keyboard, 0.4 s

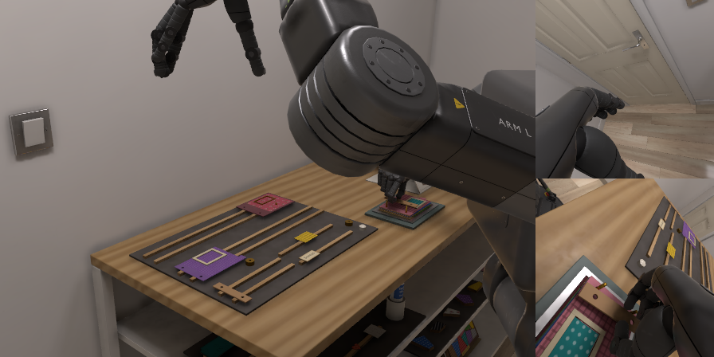R 357 605 1442, -9 99 6, -59 0 -81, 7, tips 18 31 107, 18 62 108, 6 44 68, -10 41 60, -21 40 54. L -70 115 715, 0 100 0, 100 0 -9, 96, tips 15 12 123, 21 -106 124, 4 -106 125, -13 -107 122, -28 -104 102. Base. Camera 646, 0 35 94, 100 0 0

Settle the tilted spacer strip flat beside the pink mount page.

R> r10 s1 x3
